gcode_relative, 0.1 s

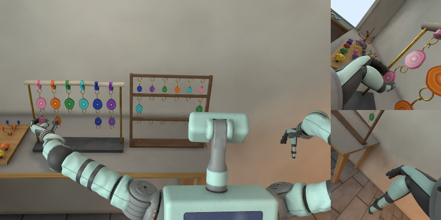R 386 -357 1024, 0 0 -100, 100 0 0, 81, tips 13 -10 103, 18 89 104, 3 90 105. L 701 685 961, 100 -1 0, -1 -100 0, 27, tips 12 -20 104, 17 -59 105, 3 -60 105. Base. Camera -585 249 1707, 88 -9 -47, -8 -100 6

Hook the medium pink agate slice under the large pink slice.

T2 G91 G1 X4.6 Y0.3 Z-0.9 A0.0 B0.0 C0.0 S12.2
